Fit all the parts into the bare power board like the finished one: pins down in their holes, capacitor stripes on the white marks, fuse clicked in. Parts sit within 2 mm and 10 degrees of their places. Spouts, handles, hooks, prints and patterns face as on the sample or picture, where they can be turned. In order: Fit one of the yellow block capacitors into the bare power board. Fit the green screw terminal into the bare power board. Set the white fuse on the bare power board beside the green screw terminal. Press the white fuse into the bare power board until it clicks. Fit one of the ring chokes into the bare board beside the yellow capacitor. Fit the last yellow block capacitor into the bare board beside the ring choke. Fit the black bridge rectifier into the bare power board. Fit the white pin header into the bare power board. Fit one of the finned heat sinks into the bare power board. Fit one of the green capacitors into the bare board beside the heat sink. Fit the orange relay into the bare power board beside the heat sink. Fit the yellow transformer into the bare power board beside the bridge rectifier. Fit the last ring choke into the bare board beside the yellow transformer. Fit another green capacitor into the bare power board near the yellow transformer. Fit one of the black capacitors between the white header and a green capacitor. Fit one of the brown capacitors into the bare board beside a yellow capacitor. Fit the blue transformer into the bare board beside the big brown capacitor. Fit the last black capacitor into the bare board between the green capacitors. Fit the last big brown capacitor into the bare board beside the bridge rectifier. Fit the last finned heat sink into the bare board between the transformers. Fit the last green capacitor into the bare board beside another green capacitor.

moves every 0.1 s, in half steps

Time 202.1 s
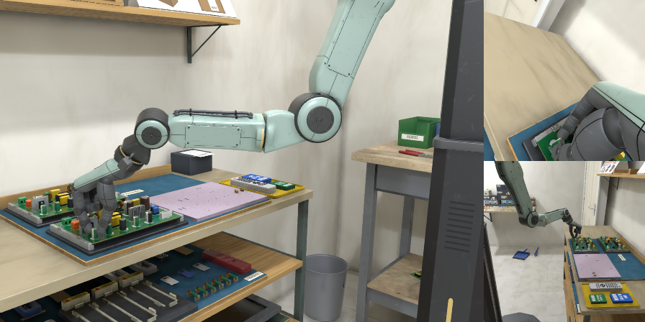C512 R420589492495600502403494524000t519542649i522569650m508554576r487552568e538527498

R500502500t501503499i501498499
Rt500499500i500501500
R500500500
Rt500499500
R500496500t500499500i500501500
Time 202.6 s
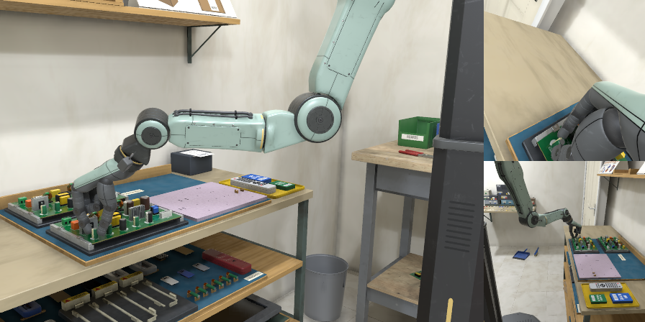C512 R420589492495600502403494524003t519540649i522570650m508554576r487552568e538527498

R500490500t500497500i499503500
R502482500t500495500i499506500m500500502r500498503
R502466502500502500500t500497500m500497505r500497507
R506452505t500501500i500501500m500499508r500497508
R519438512500504500500t501499500i500503500m500500504r500499507
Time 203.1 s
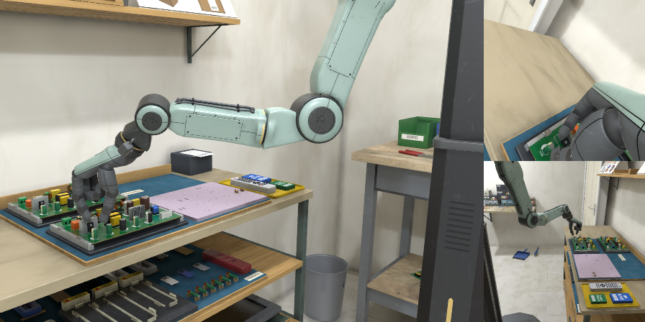C512 R421580492494600502404494526008t519537649i521576650m508552583r487549575e539528498

R534432523500508498500t500495500i499506500m500500503r500500505
R547440532498512498500t500491500i499509500m500500503r500500503
R555452537498514498500t500489500i499510500
R559472540500514496500t500490500i499509500m500500503
R557486539500514496500m499500503
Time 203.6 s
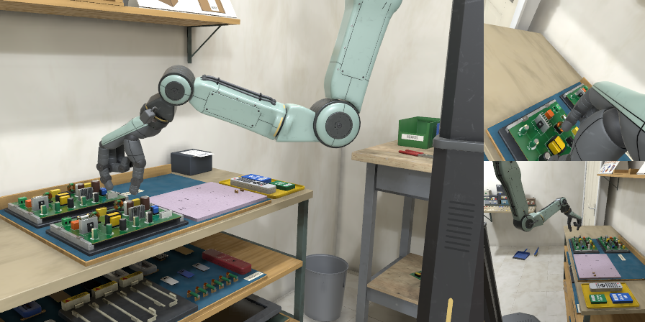C512 R435567501496600501407496537028t519524649i520589650m508552587r487549579e549530500

R557496537500514496500
R559500540500514496500m500501502
R559500540500514496500
R559500540498514498500
R557500539498512498500
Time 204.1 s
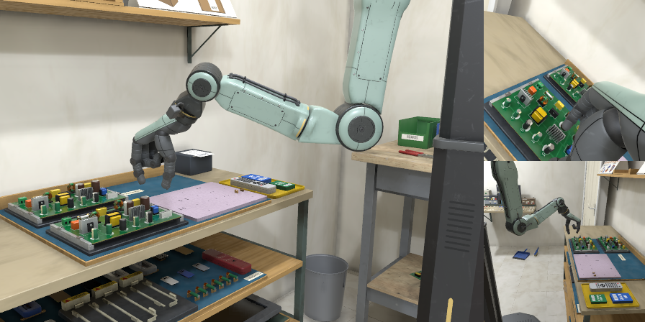C512 R451566512498600500413498549031t519522649i519591650m508553589r487549579e562532501

R557502537500512496500
R555502537500514496500
R551500533500514498500
R538500526500510498500
R525500516
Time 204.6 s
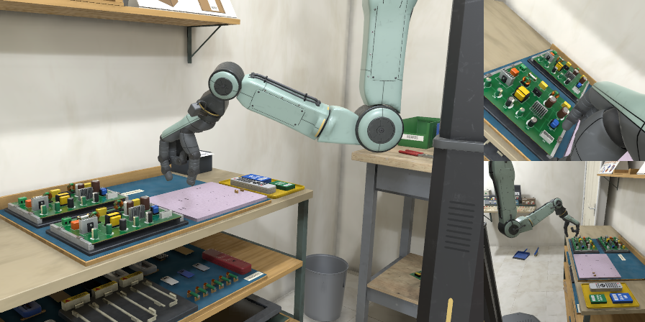C512 R464566521499600500418500557031t519522649i519591650m508553589r487549579e573533501

R509500509500502498500
hold
hold
R500500498
hold
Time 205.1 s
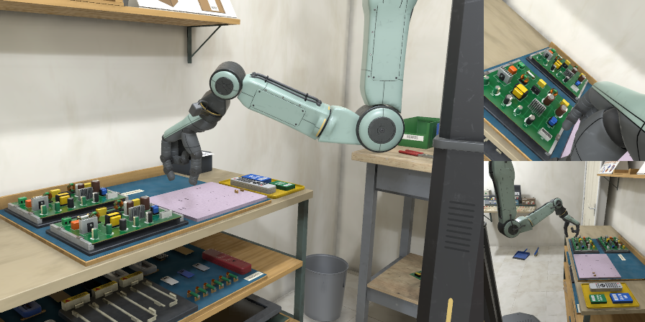C512 R464566521500600500418500558031t519522649i519591650m508553589r487549579e574533501

hold
hold
hold
hold
hold
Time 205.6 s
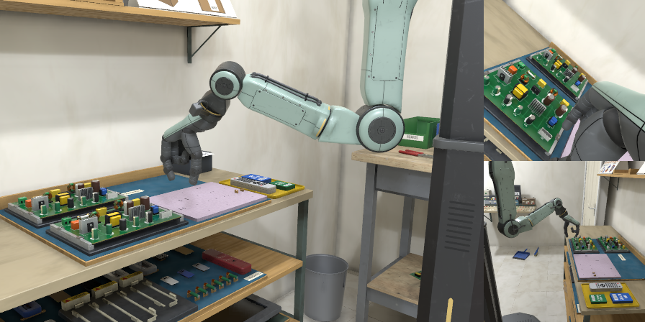C512 R464566521500600500418500558031t519522649i519591650m508553589r487549579e574533501

hold
hold
hold
hold
hold
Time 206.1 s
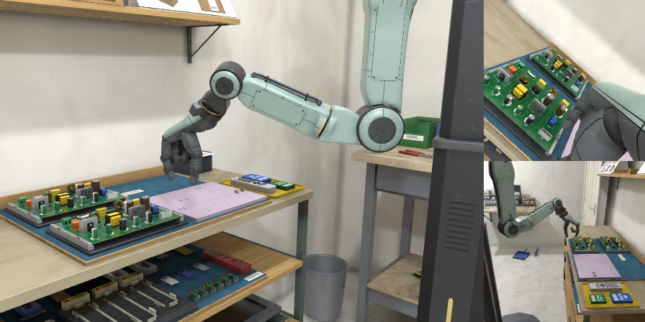C512 R464566521500600500418500558031t519522649i519591650m508553589r487549579e574533501

done
